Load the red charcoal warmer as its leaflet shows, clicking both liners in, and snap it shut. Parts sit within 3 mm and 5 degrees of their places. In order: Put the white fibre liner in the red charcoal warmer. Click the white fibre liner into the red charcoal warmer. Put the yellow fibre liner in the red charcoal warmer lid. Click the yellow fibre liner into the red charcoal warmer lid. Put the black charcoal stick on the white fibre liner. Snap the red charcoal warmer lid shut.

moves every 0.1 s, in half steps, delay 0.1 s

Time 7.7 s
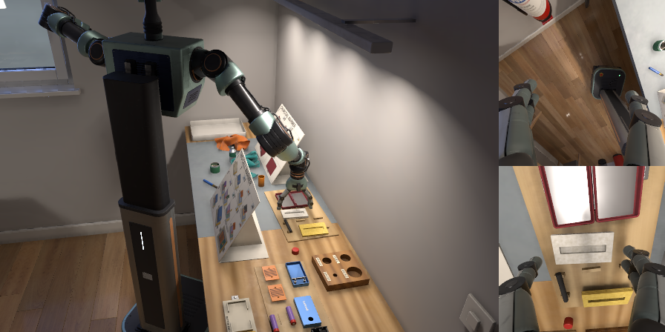C529 R552754614500600500599500514121t500431646i512568646m488568646e522648557 L357675724500600500593500464126t500575645i512426647m488426647e300575687

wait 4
R499498496
hold
hold
R500498498
hold
R500500498
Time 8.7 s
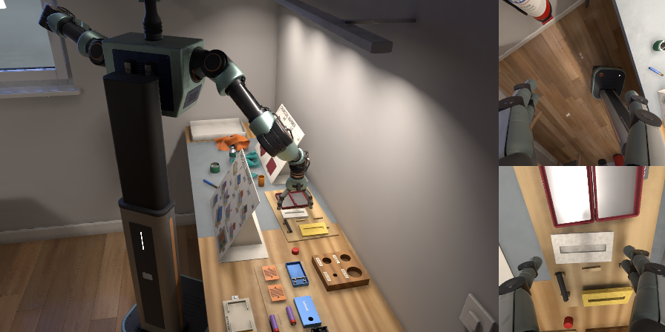C529 R552754614501600500599499514121t500431646i512568646m488568646e522647557 L357675724500600500593500464126t500575645i512426647m488426647e300575687

R500510500
R501522502
R501530502
R501534502
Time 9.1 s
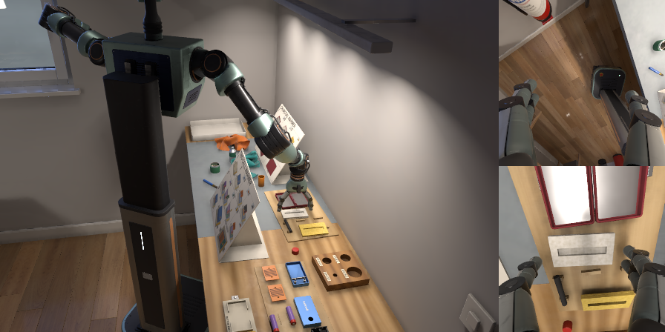C529 R552757614501600500599499514121t500431646i512568646m488568646e520650558 L357675724500600500593500464126t500575645i512426647m488426647e300575687

R500530500
R499520498
R499510498
hold
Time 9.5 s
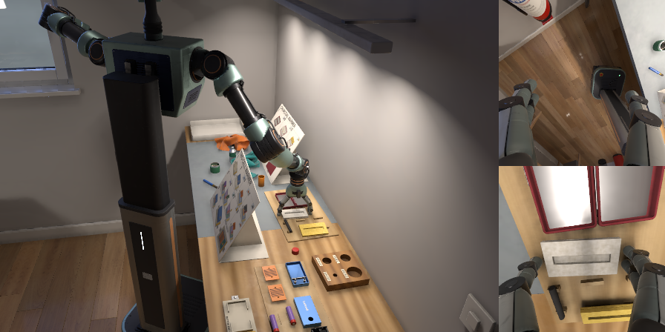C529 R552763614500600500599500514121t500430646i512568646m488568646e516656562 L357675724500600500593500464126t500575645i512426647m488426647e300575687

hold
Rt500505500i500495500m500495500
hold
Rt500505500i500494500m500494500
Rt500504500i500494500m500494500
Rt500504500i500494500m500494500
Rt500504500i500494500m500494500
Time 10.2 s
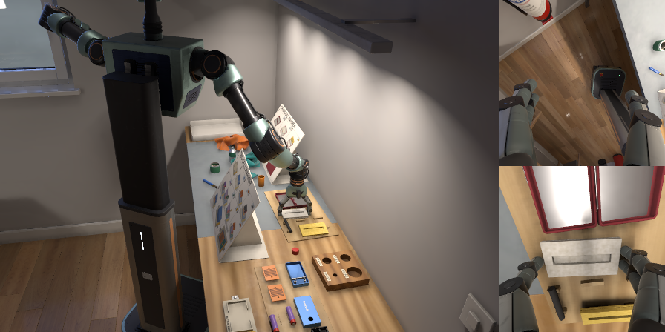C529 R552763614500600500599500514112t500434645i512563646m488563646e516656562 L357675724500600500593500464126t500575645i512426647m488426647e300575687

Rt500499501i500498501m500498501
Rt500504502i500496501m500496501
Rt500509503i500492502m500492502
Rt500514502i500490501m500490501
R499498498
R498484500500498500500i500489501m500489501
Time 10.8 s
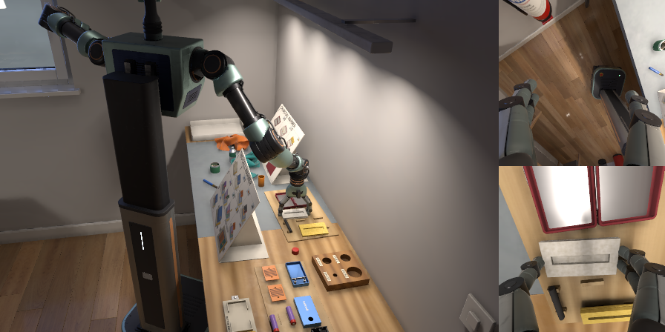C529 R552763614501600500599499514107t500435646i512560646m488560646e516656562 L357675724500600500593500464126t500575645i512426647m488426647e300575687

R500470502500494500500
R498470508500482500500
R494480515500470500500t500513502
R491488518500462500500
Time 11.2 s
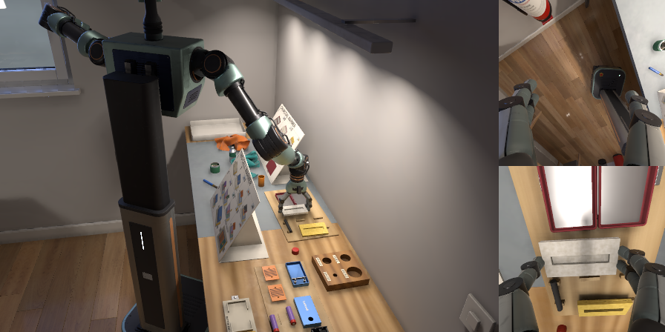C529 R552758616501600500597499524107t500435646i512559646m488559646e519653560 L357675724500600500593500464126t500575645i512426647m488426647e300575687

R491492520500460500500
R493492519500462502500
R495492519500462502500
R494494517500462500500
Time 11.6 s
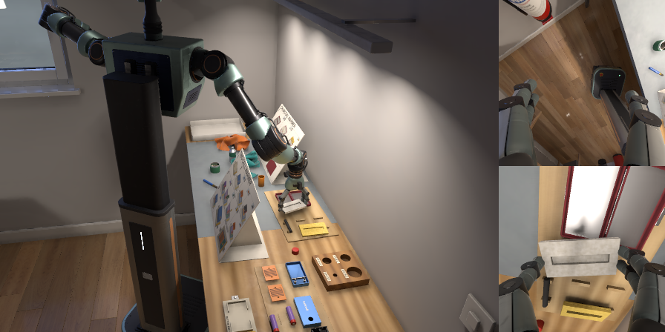C529 R551756620500600500587500550107t500435646i512559646m488559646e518654562 L357675724500600500593500464126t500575645i512426647m488426647e300575687

R493494519502460500500
R493494519502460500500
R493494519500462500500
R493496519500462500500
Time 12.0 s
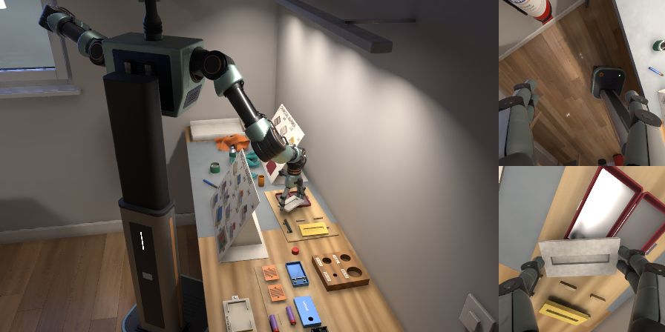C529 R549755625500600500568500573107t500435646i512559646m488559646e517656563 L357675724500600500593500464126t500575645i512426647m488426647e300575687

R493496521500460500500
R491496518500462500500
R493496519500462500500
R493498519500462500500
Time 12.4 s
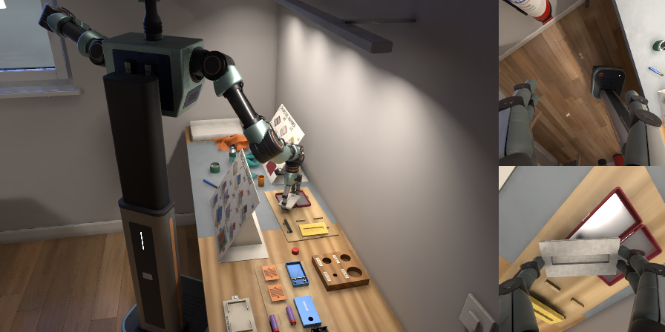C529 R548755630500600500541500591107t500435646i512559646m488559646e516660567 L357675724500600500593500464126t500575645i512426647m488426647e300575687

R493500519500460500500
R493498519500462500500
R493498519500462500500
R493500519502460500500
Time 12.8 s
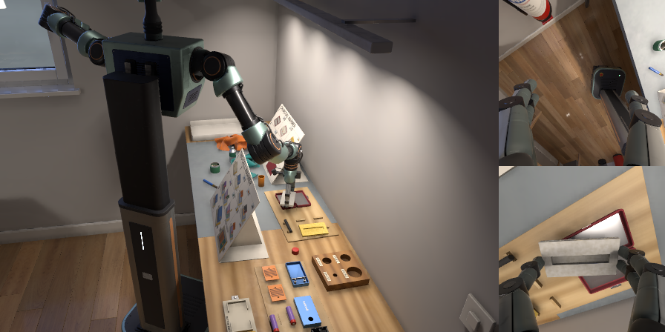C529 R547755634500600500517500599107t500435646i512559646m488559646e514662569 L357675724500600500593500464126t500575645i512426647m488426647e300575687

R493500519502462500500
R494500517500462500500
R494502517500464500500
R495510513500472500500
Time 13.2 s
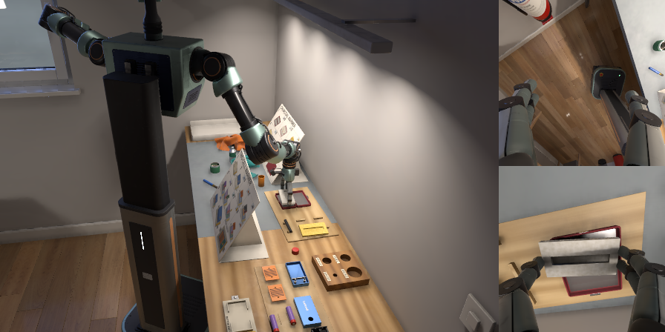C529 R545755638500600500488500599107t500435646i512559646m488559646e512664572 L357675724500600500593500464126t500575645i512426647m488426647e300575687

R497518505500484500500
R500514502
R500504500500498498500
hold
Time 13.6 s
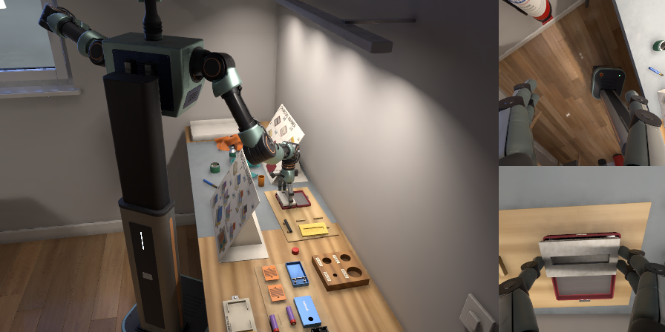C529 R545758640500600500477500597107t500435646i512559646m488559646e510667576 L357675724500600500593500464126t500575645i512426647m488426647e300575687

hold
hold
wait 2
R500502500500500502500
R500504502
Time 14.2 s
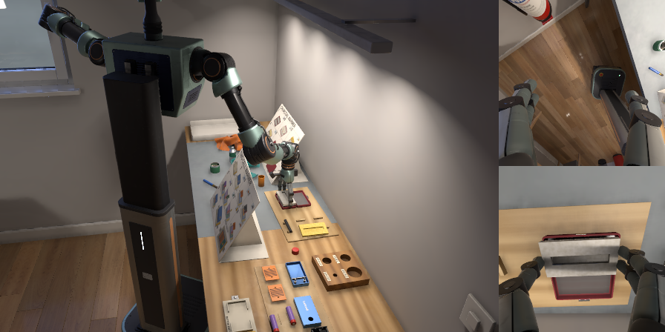C529 R545758640500600500477500597107t500435646i512559646m488559646e510667576 L357675724500600500593500464126t500575645i512426647m488426647e300575687

R500502502500502502500
R500502500
R500504498
R499506498
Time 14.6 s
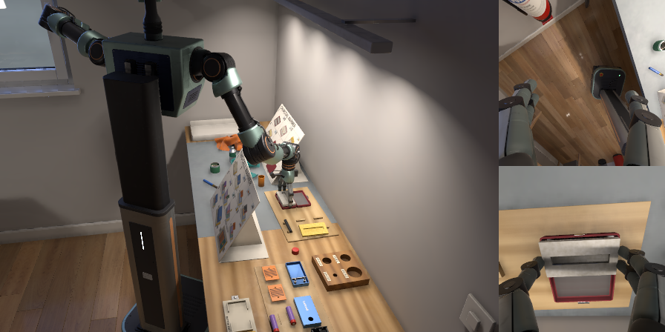C529 R545759640499600499478500598107t500435646i512559646m488559646e510668577 L357675724500600500593500464126t500575645i512426647m488426647e300575687

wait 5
Rt500506501i500495501m500495501
Rt500499500i500500501m500500501
Rt500499500i500502500m500502500
Rt500497500i500503500m500503500
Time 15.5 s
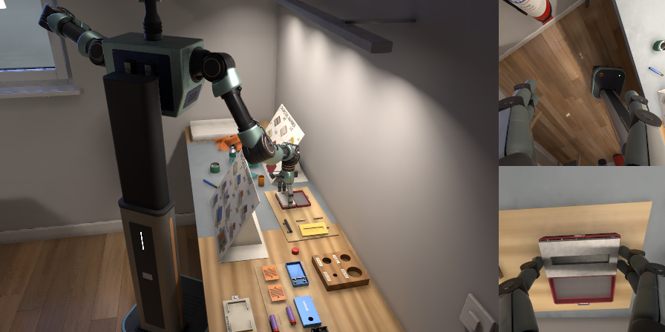C529 R545760640499600500478500598109t500434645i512560647m488560647e510668577 L357675724500600500593500464126t500575645i512426647m488426647e300575687

Rt500497500i500504500m500504500
Rt500496500i500504500m500504500
Rt500499500i500503500m500503500
Ri500503500m500503500
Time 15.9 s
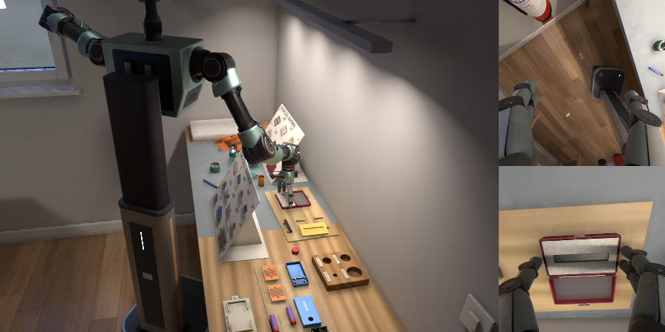C529 R545760640499600500478500598118t500430645i512565646m488565646e510668577 L357675724500600500593500464126t500575645i512426647m488426647e300575687

R500494498t500502500i500501500m500501500
R500486498500500498500t500502500
R499484498
Rt500501500
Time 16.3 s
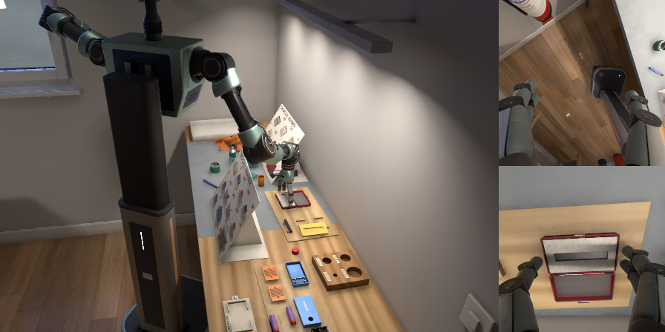C529 R545758640500600500478500598117t500432645i512566646m488566646e510667577 L357675724500600500593500464126t500575645i512426647m488426647e300575687

hold
R500498500
hold
hold
hold
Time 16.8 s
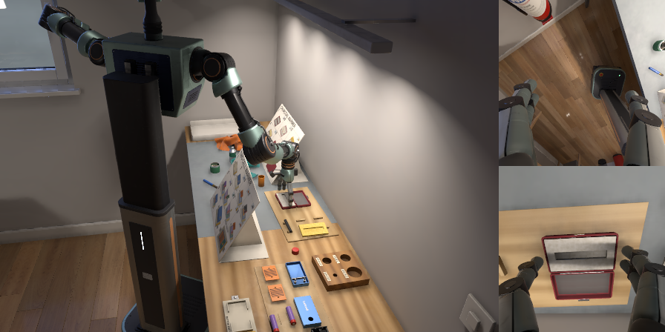C529 R545757640500600500478500598116t500433645i512566646m488566646e510667576 L357675724500600500593500464126t500575645i512426647m488426647e300575687

Rt500508500i500491500m500491500
Rt500512500i500488500m500487500
Rt500511500i500488500m500488500
Rt500507500i500488500m500488500
Rt500505500i500495500m500494500
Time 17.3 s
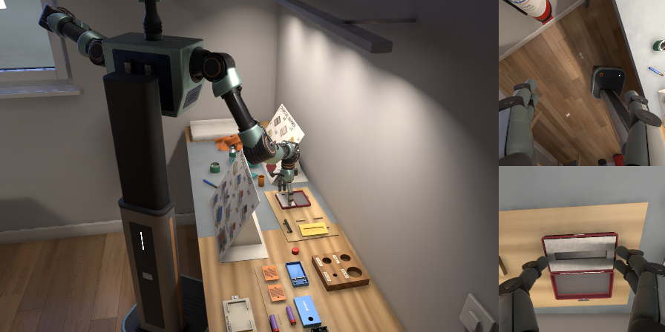C529 R545757640500600500478500598096t500443646i512556646m488555646e510667576 L357675724500600500593500464126t500575645i512426647m488426647e300575687

Rt500505500i500495500m500494500
Rt500506500i500496500m500496500
Rt500498500
Rt500509500i500488500m500489500
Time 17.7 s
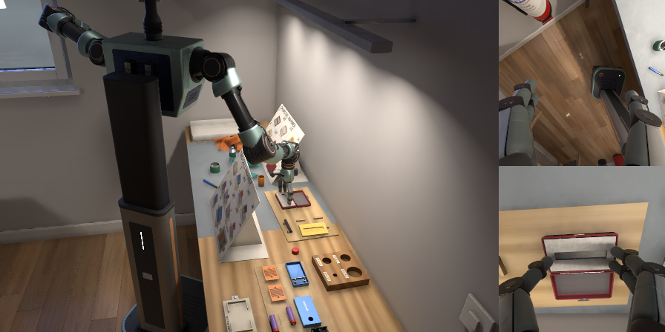C529 R545757640500600500478500598081t500449646i512548646m488547646e510667576 L357675724500600500593500464126t500575645i512426647m488426647e300575687

Rt500503500i500498500m500499500
Rt500502500i500499500m500499500
Rt500500499i500504500m500504500
R501504496
